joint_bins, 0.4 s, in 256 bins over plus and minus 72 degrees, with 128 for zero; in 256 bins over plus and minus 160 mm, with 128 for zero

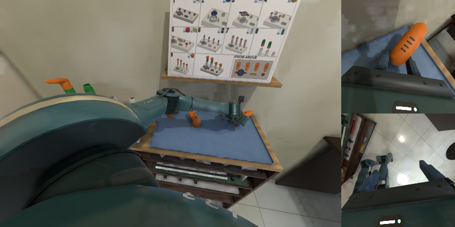R joints 89 92 -67 132 -75 106 -138, 283 -361 257, 0 0 -100, 0 -100 0, 110. L joints 68 28 -86 64 -144 43 57, 705 190 46, 72 -1 -69, -2 -100 0, 41. Torso joints 414. Base. Head 49 41. Camera 84 64 530, 49 57 -66, 76 -65 0

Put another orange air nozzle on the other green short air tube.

128 128 128 128 128 128 128 255 125 141 128 171 107 156 157 76 128 128 128 128 128 128
